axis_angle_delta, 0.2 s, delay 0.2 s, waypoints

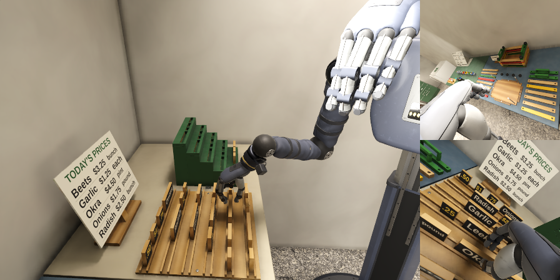R 362 -430 83, 0 0 -100, 67 -74 0, 22, tips 15 28 125, 23 65 125, 7 66 125, -10 40 66, -22 39 60. L 505 -68 535, 0 0 -100, -100 0 0, 96, tips 15 12 123, 21 -106 124, 4 -106 125, -13 -107 122, -28 -104 102. Base. Camera 900 52 633, -62 -67 -41, -72 69 -3

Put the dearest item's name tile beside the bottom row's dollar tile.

right position: 0.0 0.0 -0.7; rotation: -0.73 -0.66 0.16 1.0; gripper: 2.2; thumb: 0.0 0.0 0.0; index: 0.0 0.0 0.0; middle: 0.0 0.0 0.0; ring: 0.0 0.0 0.0; little: 0.0 0.0 0.0
left position: -0.1 0.1 0.0
